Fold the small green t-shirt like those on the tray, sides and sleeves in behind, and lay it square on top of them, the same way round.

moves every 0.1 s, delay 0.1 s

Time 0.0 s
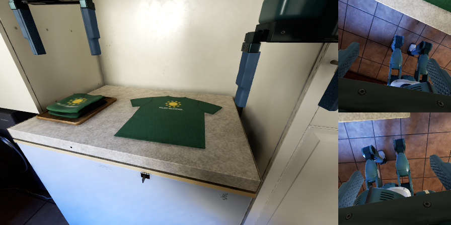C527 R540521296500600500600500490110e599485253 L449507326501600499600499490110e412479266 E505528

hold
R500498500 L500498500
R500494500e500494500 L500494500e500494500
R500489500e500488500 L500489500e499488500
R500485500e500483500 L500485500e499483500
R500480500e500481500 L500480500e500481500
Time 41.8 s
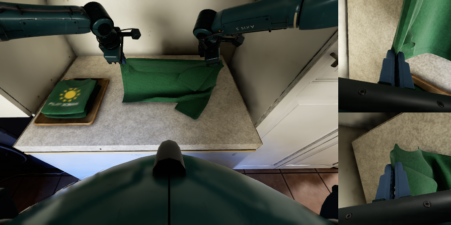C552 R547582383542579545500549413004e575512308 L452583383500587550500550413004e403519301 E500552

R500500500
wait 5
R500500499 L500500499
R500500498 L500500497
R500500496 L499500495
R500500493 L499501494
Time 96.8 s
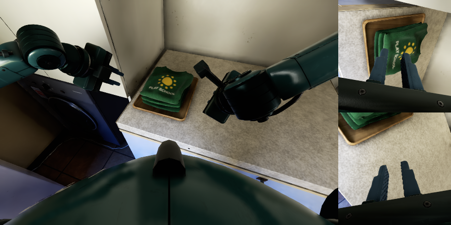C552 R533577326507573568550438561022e591494292 L458575345532577556538436567022e377548277 E500552

done
